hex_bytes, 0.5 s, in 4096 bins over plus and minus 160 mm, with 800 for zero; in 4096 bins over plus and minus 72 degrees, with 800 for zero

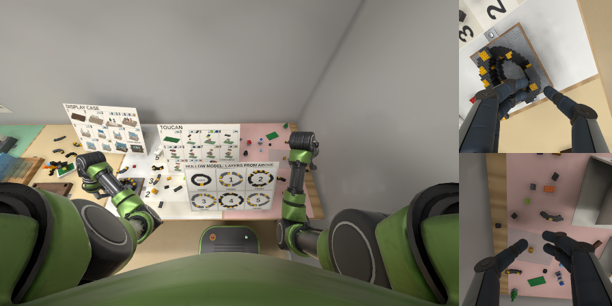R 342 694 350, 0 100 0, -98 0 -21, 23, tips 0 -21 146, 12 19 147, -12 19 147. L -605 784 239, 1 100 1, -56 2 -83, 25, tips 0 22 146, 12 -20 147, -12 -21 147. Base. Head 0 59. Camera 854, 0 86 51, 100 0 0

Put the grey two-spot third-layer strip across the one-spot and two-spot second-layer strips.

6DA784850871684AC2CBF8008008008008147FC8008157F9A084CD5F17FD8099FCCC8800800800800800800800800800800800800800800
